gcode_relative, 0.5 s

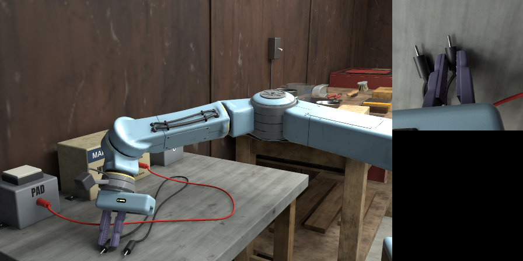R 689 72 16, 0 58 -81, 100 1 0, 12. Base. Camera 366 652 372, 24 -94 -23, -97 -25 -1

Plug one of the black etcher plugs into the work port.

G91 G1 X5.2 Y-22.4 Z45.8 A0.1 B-0.2 C-18.8 S0.0
